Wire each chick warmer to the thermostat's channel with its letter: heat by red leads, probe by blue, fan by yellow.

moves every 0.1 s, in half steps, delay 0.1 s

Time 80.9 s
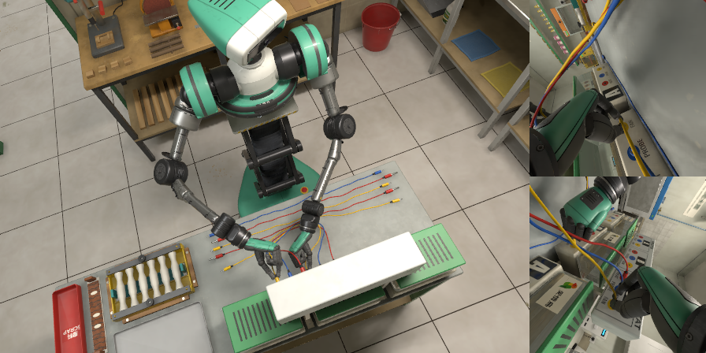C562 R469788310528541413594507533000t515539624i516555626m506545564r490542557l478541552e376780400 L495836324535541416593493536000t515463624i516445626m506456568r490459561l479459555e531795448

Rt500493500i499507500m500499509r500498508l501498507 Lt500506500i499493499m500500505r500500502l500500503
Rt500492500i499508500m500499505 Lt500507500i499493499m500500502r500500502
R499498503t500492501i499508500m500500502r500499505l500500504 Li499493499m500500502r500500502
Rt500496500i499504500m500500502 L499500503t500502500i499497500r500500502l500501501
Rt500499500i500501500l500500501 Lr500500502
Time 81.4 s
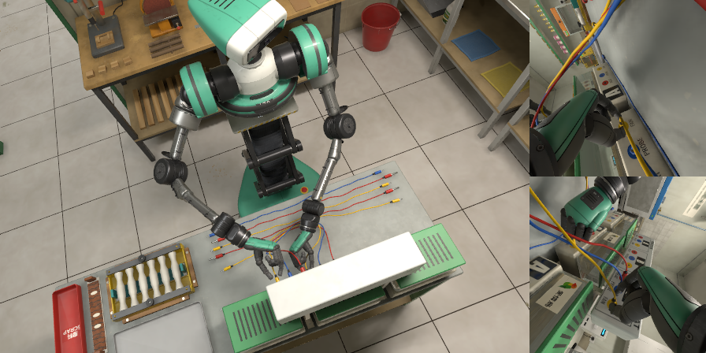C562 R469788310527541413594507533008t515530624i515563625m506544571r490540565l478539559e376780400 L495836324535540416593493536008t515469624i515437625m506456573r490459564l479460558e531796449

Rt500498500i500502500 Lt500503500i500497500m500500501l500501501
R500496500t500495500i500505500m500500502 L500494500r500501501
R499492503 L499488505i500498500r500501501l500500501
R497486511500502500500 L495478515
R493482520500504500500 L490468529
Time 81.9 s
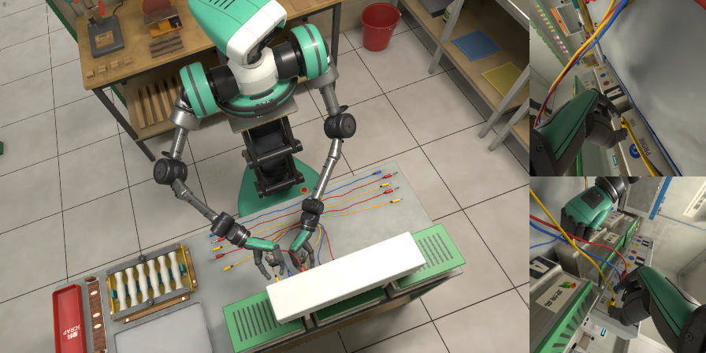C562 R468787311527541413594507533015t515526624i515568625m506544575r490540566l478539560e376779401 L495834326536541416593493536012t515472624i515434625m506456574r490460566l478461559e532796450

R490478529502506499500 L484458547
R485476537501508497500 L479456566500498500500
R475478543502512499500 L475460583501494502500
R466484548503514498500 L473466595501488502500
R457490549503516498500 L479476601501482502500
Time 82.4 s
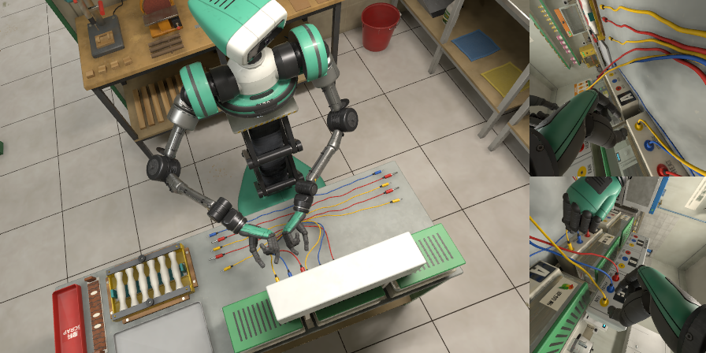C562 R463781321520542411597506524016t515525624i515568625m506544575r490540566l478539560e367779405 L489824344538541417592494539012t515472624i515434625m506456574r490460566l478460559e535805465

R448500545503518498500 L488482600499480503500
R437514535503518498500 L510484592500478504500
R433528521503518498500 L536486576500476504500
R438538505502518499500 L568490555502476503500
R443546490503520498500 L590494537501478502500
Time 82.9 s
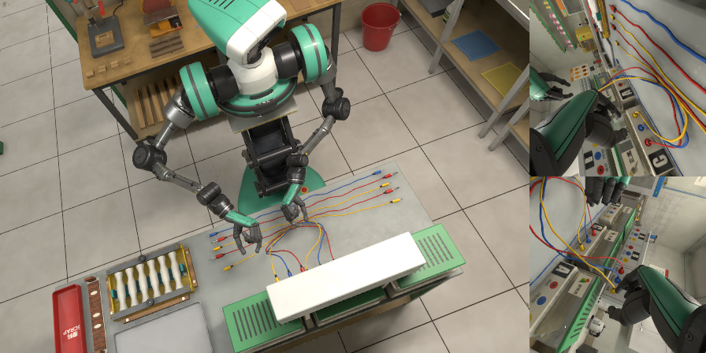C562 R446786329506544410600503508016t515525624i515568625m506544575r490540566l478539560e354777417 L496819367552543426583496556012t515472624i515434625m506456574r490460566l478460559e533812485

R451554476503520498500 L605498519501478502500
R454560467504518500500 L609504507502478503500e523492531
R458562460503518501500 L611510494502478503500e520492518
R460564456502518499500 L609514488502478503500
R462566455503520498500 L612514485502478503500
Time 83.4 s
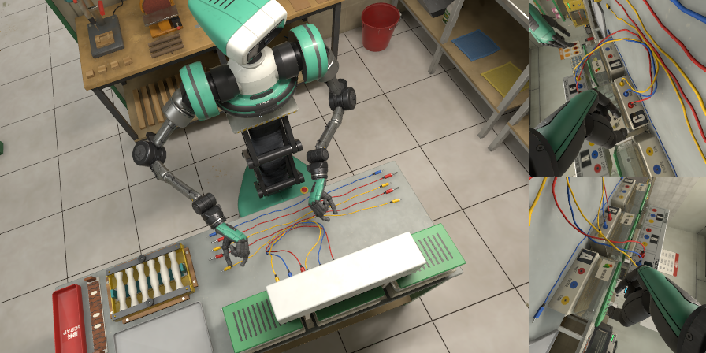C562 R433802320491547412600502491016t515525624i515568625m506544575r490540566l478539560e354782421 L525821369564546438570498571012t515472624i515434625m506456574r490460566l478460559e540809492

R465564453503520498500 L611514483499478503500
R468562454503518498500 L611514483499478503500
R470558457502518499500 L612514485502478503500
R475554459502518499500 L612514485502478503500
R481552460503518498500 L611514483501478502500
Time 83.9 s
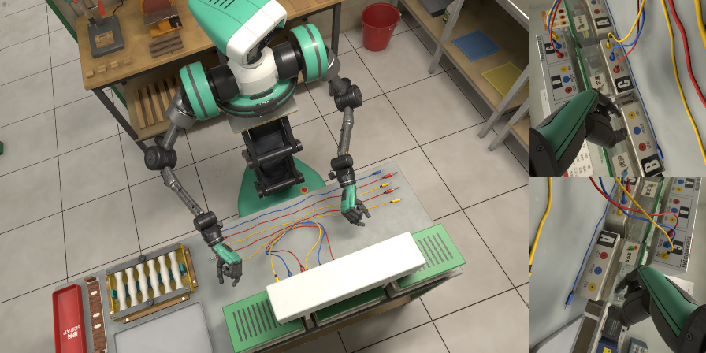C562 R424818308477549416597501474016t515525624i515568625m506544575r490540566l478539560e362791421 L555825365574549453554499584012t515472624i515434625m506456574r490460566l478460559e545806490

R485546460503518498500 L605518481501478502500
R488544461502518499500 L599518478500478504500
R489540462502518499500 L585522475500480504500
R491538466502516499500 L574526472500480504500
R493532472502514499500 L561528473501480502500
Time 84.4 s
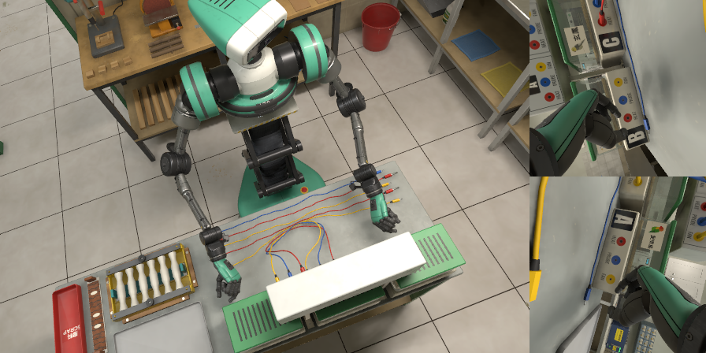C562 R420830298465552422591500459016t515525624i515568625m506544575r490540566l478539560e375797418 L580831359580552468537500593012t515472624i515434625m506456574r490460566l478460559e546804480

R495526475502512499500 L546526475501484502500
R494518482502510499500 L528518481501488502500
R497512490 L519510489
R500506496500502500500 L507504496500496500500
L502500499
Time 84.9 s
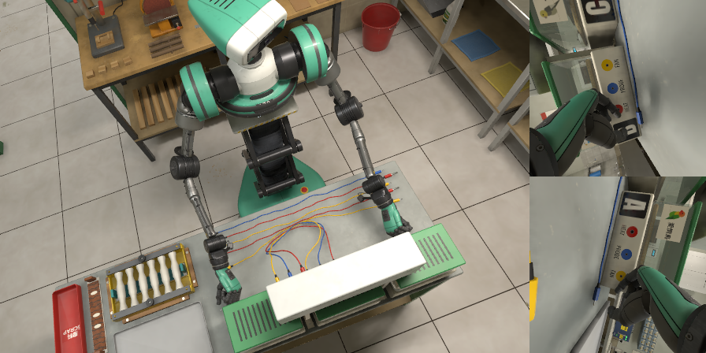C562 R419835294460553425588500453015t515525624i515568625m506544575r490540566l478539560e382799416 L588835356582553477527500596012t515472624i515434625m506456574r490460566l478460559e543804472

R500498500
Ri499502500 L500500500
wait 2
R502512499 L500514500500508500500t500503500i500497500
R502526496i500502501 L500528500500514500500
R504540495i500503501 L501542502500516500500
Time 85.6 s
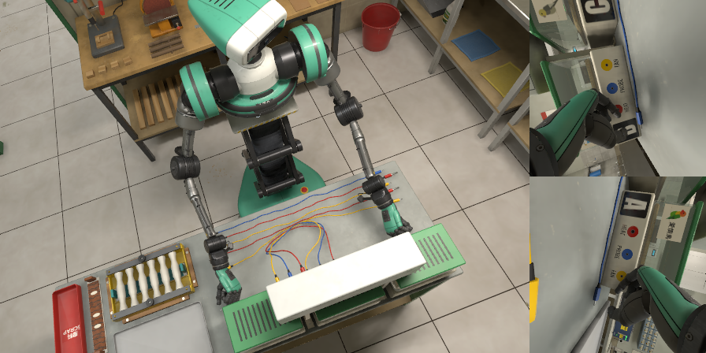C562 R419837294460553425588500453015t515525624i515567625m506544575r490540566l478539560e383799416 L588837355581553474531500595014t515473624i515433625m506456574r490460566l478460559e544803473

R506542494500498500500 L502546499500516500500
R504536495i499505501 L499538498500510500500
R502522496i499507501 L499522498
R501512497i499508501 L499512498
Ri499509501
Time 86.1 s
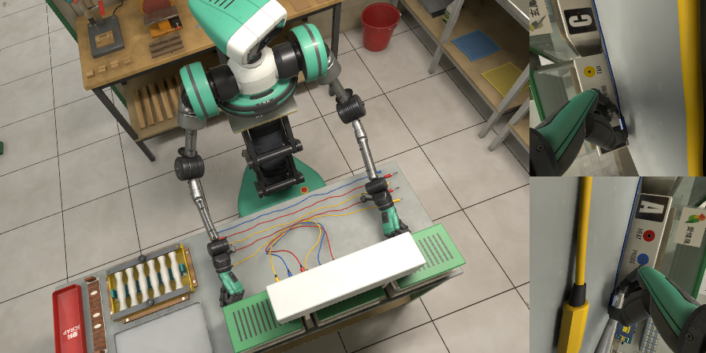C562 R419845294461553425589500454014t514525624i515565625m506544575r490540566l478539560e386800415 L588846355578553467539500592016t514475624i515432625m506456574r490460566l478460559e545803473

Ri499510501
Rt501502500i499503501 Lt501497500i500502500
Rt501504500i500499501 Lt501494500i500504500
Ri500498501
Rt501504500i500497500 L500502500t501495500i500504500
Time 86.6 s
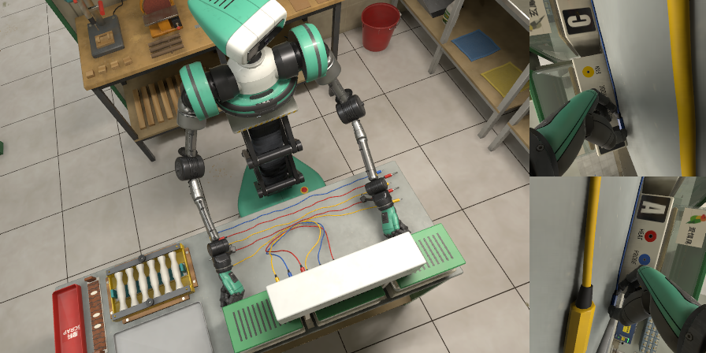C562 R419845293461553425589500454011t514528624i515563625m506544575r490540566l478539560e386800415 L588846355578553467539500592011t514471624i515434625m506456574r490460566l478460559e545803473

Rt501504500i500496500 Lt501496500i500505500
Ri500496500 Lt501496500
Rt501504500 Lt501495500i500506500
Rt501504500i501495500 Lt501495500i501506500
Rt501504500i501495500 Lt501495500i501507500
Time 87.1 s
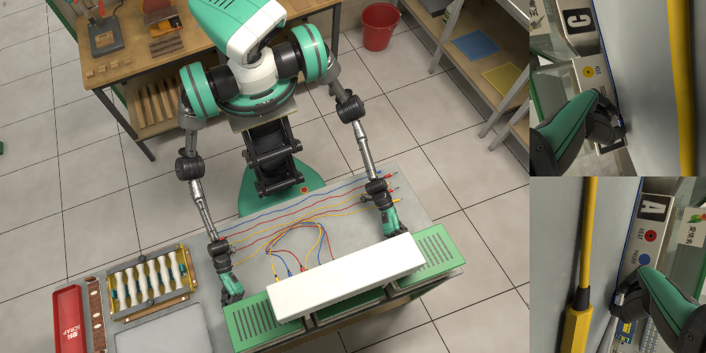C562 R419845293461553425589500453005t515532624i516560626m506544575r490540566l478539560e386800415 L588846355578553467539500592004t514466625i515438626m506456574r490460566l478460559e545803473

Rt501505500i501494500 Lt501497499i501505499
Rt501503499i501496498 Lt501493498i501509497m500500498r500500499l501500499
Rt501507497i502491496m500500498r500500498l501500498 Lt502488496i503513495m500500497r500500497l501500497
Rt501512496i502487495m500500497r500500497 Lt502487496i503513495
Rl501500497 Lt501486495i502513495m500500497r500500497
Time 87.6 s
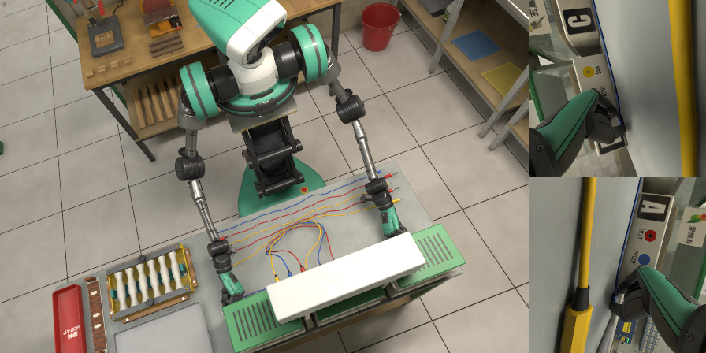C562 R420845293461553425589499453002t515534624i516557625m506544573r490540564l479539558e386800415 L588846355578552467539500592001t515464624i516441625m506456572r490460563l479460557e545803473

Rm500500497r500500497 Lt502487496m500500497r500500497l500500498
Rt501512496m500500497r500500497l501500497 Lm500500497l500500498
Ri502488495m500500497 Lm500500497r500500497l500499498
Rm500500497r500500497l500500498
Rm500500497l500500498 Li502513496m500500497r500500497l500499498
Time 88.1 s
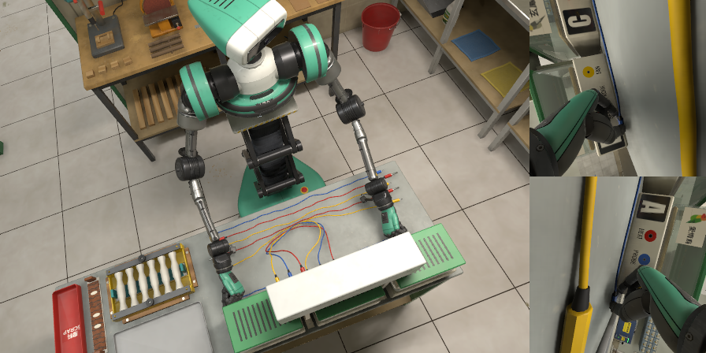C562 R419845293461553425588499453001t515535624i516557625m506544569r490540560l479539555e386800415 L588846355578553467539500592000t514464624i516441625m506456568r491460560l479460554e545803473

Rt502513496i503485495m500500497r500501497l500500498 Lt502485495i502515495m500500497r500499498l500499498
Rt502515495i503484494m500500497l500501498e490492494 Lt503483494i503517494m500500497
Rm500500497e477482486 Lm500500497r499499499l500499498
Rt502516495m500500497r499501499l500501499e473474481 Lm500499498r499499499
R497502499m500501498l500501499e473472479
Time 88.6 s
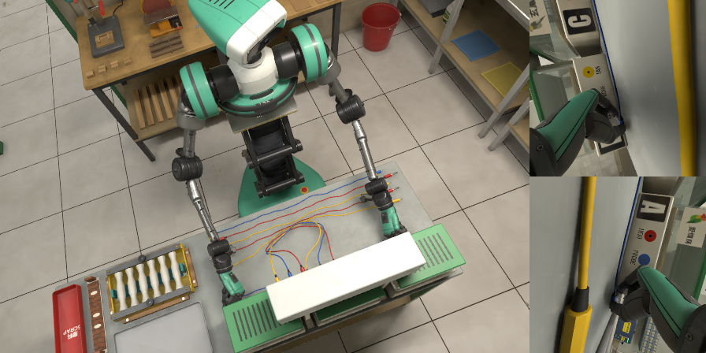C562 R420845293461553425588499453001t515535624i516557625m507544564r490541557l479540552e383797413 L588846355578553467539500592000t514463624i516442625m507455563r490459557l478458551e545803473

Re473470479
Ri502484494r500501499l500501499e478470478 Lr500499499
Re481468479
R497498499 L501498502
R498494501 L501492502
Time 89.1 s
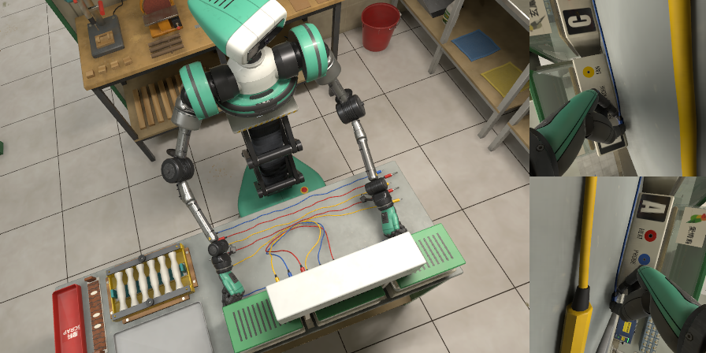C562 R419845293460553425588500453001t515535624i516557625m507545563r490542556l478542551e377790408 L588846355578553467539500592000t515464624i516442625m507455563r490458556l478458551e545803474

R499484505500498500500t502510497i502489496r500501499 L499478505500502500500
R497472511500494500500t501506498i501493498 L494458510500506500500t502489496i502511496m500500499r500499499
R492462519500490500500r500501500 L489438516500512500500t501492498i501508498
R490454527500484500500t501508497i502492497 L483422522500518500500t501491497i501509497r500499500
R491452536500478500500t501510497i502490496 L476408526501524502500t501489496i501511496
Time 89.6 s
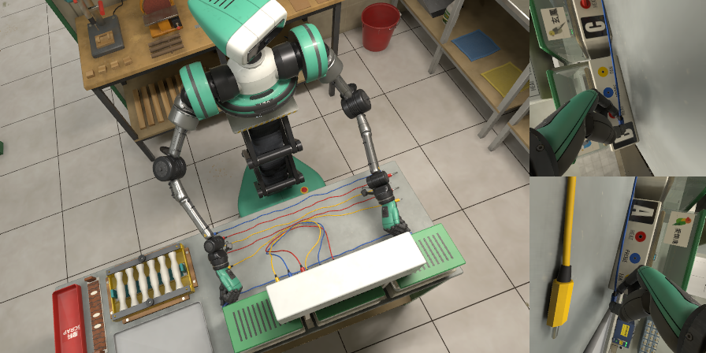C562 R418837297466553422592500460002t515534624i516557626m507545563r490543556l478542551e368785409 L586834358576553461546500589001t515464624i516441626m507455562r490457556l478458551e553799481

R493454544500472500500t501512496i502488495 L472400528501530502500t502487496i502513496
R496456551500468500500t501514495i501487495 L467396527501532502500t502485495i502514495
R497460558500466500500t502516495i502486495 L461400528503532501500t503483494i503515494e565426538
R502466562500466500500t502517494i503485494 L450406525503534501500t503482494i503517494e552430532
R506472561500466500500 L440410524501534502500i503516494
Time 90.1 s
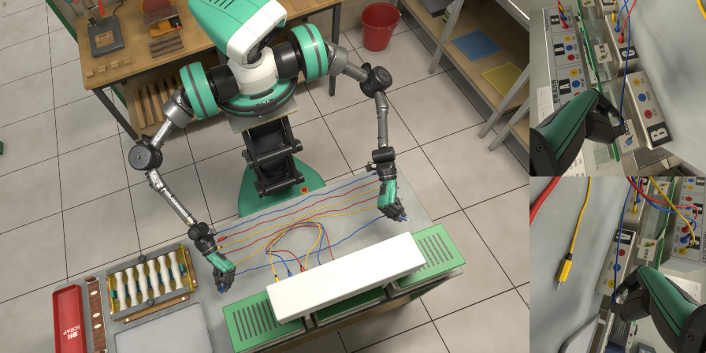C562 R419827311488553416599500487001t515535624i516556625m507545563r490543556l478542551e351769414 L575808364562554442569499573000t515464624i516442625m507455562r490457556l478458551e571781492

R514476555500464500500 L433412521501532502500
R519482544502464499500 L430416519501532502500
R525492527502466499500 L431420513502532503500
R529500510500466500500 L435426504502532503500
R535510493500464500500 L444440484501534502500
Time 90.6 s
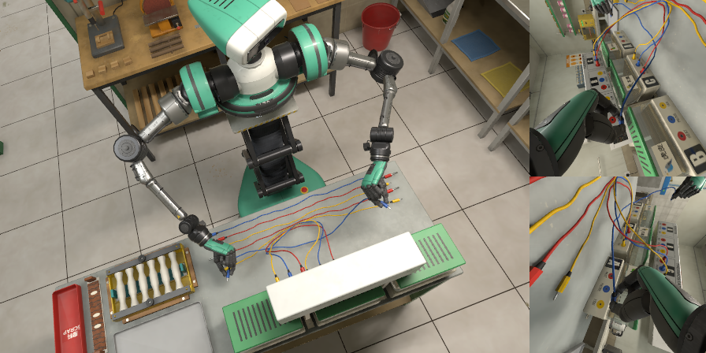C562 R425823320515553416598500517001t515535624i517556625m507545563r490543556l478542551e349754410 L557787368542555428587499550000t515463624i517442626m507455562r490457556l478458551e577768493

R541516478501464502500t502515495i501486495 L456458461501534502500
R540520469501466502500t501510497i500491497m500500499 L471478436501532502500
R538518466501468502500t501507498i500494498 L481494418500532500500
R530518468500470500500m500500501 L493504418500530500500t503484494
R522514471500474500500m500500501 L499506428500526500500i502515494
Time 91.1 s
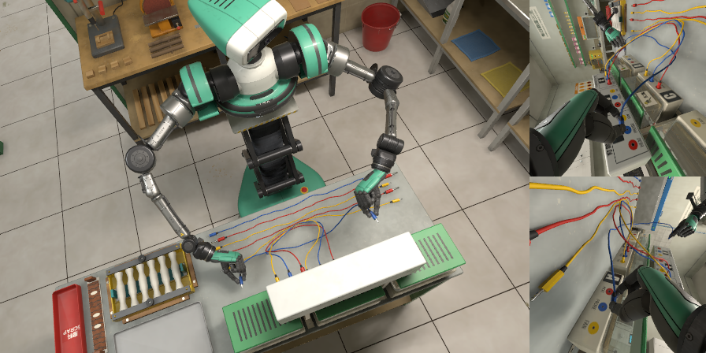C562 R436828313539553425589500546002t515534624i516557625m507545562r490543556l478542551e364754397 L548782351518557420598500522000t515464624i517442626m507455562r490457556l478458551e572773473

R513510478500482500500 L503506450500520500500i502516494
R506504487500488500500 L505502469500512500500t502488496i501510496
R501502495 L506500487500506500500t502492498i500506498
Lm500500501
Li501507498
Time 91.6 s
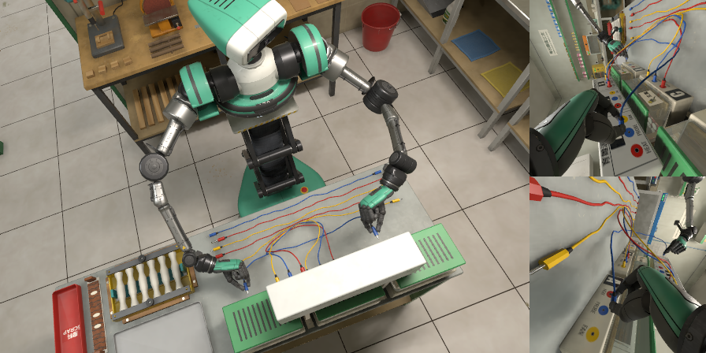C562 R438830310547553429583500555002t515534624i516557625m507545563r490543556l478542551e371757393 L549783343509557418599501511001t515464625i516442625m507455562r490457556l478458551e567773463

R500498500 Lt502491497
hold
hold
R503510493501500502500 L499508494502498499500
R508520486503500501500 L497516488503498501500
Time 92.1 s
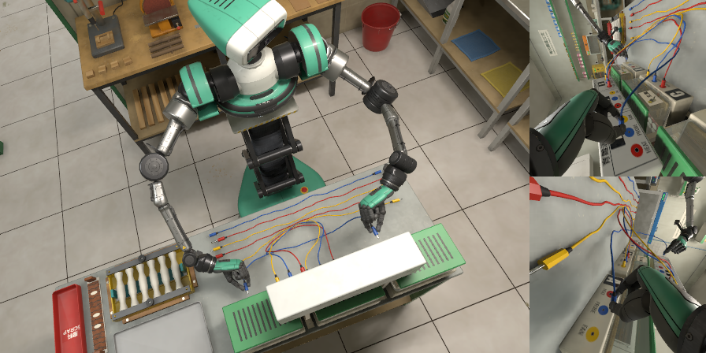C562 R438831309546554429584500555002t515534624i516557625m507545563r490543556l478542551e372757393 L549784343509557418599500512001t515464624i516441626m507455563r490457556l478458551e567773463

R510526482505500501500 L498520485503498501500
R510522482 L501520486503496501500
R508514486501502502500 L500512488
R506504490 L501504490
R502498492 L502498492
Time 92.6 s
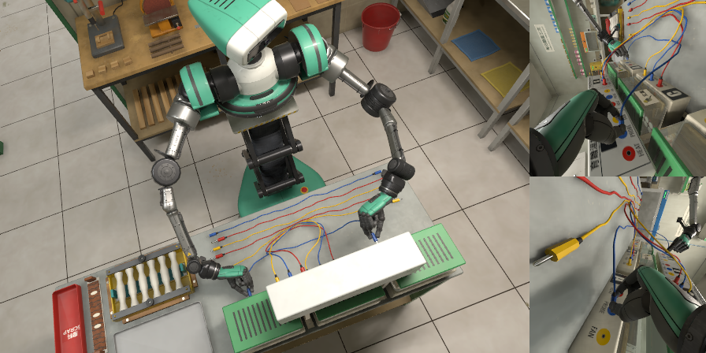C562 R440836305545556430584499554002t515534624i516557625m507545563r490543556l478542551e380762391 L549788339511559420599501514001t515464624i516441626m507455563r490457556l478458551e565774460

R502498492 L504500491
R502498492 L504500491
R502500492 L503500493
R503500493 L503498493
R503498493 L503498493
